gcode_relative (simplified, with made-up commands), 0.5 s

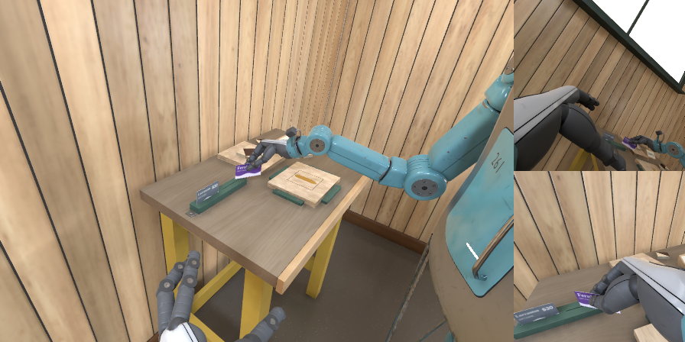R 606 -245 83, 55 53 -65, 70 -72 0, 0, tips 15 38 124, 22 48 125, 4 50 125. L 426 243 199, 6 -99 -12, -95 -2 -31, 96, tips 15 12 123, 21 -106 124, 4 -106 125. Base. Camera 344 433 476, 29 -82 -49, -93 -37 8

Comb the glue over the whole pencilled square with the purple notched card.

T1 G91 G1 X-48.5 Y-30.0 Z4.3 A0.1 B-0.1 C-20.3 S0.0
T1 M100 (thumb) -0.9 1.4 -0.6
